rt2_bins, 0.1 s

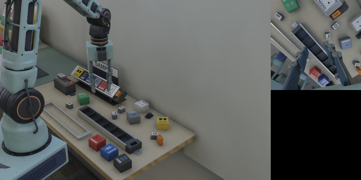R 408 26 154, -1 1 -100, 79 -61 -1, 47. Base. Camera -423 -736 744, 72 51 -48, 59 -81 2

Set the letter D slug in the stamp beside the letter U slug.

0 129 106 128 127 129 119 168 128 128 128
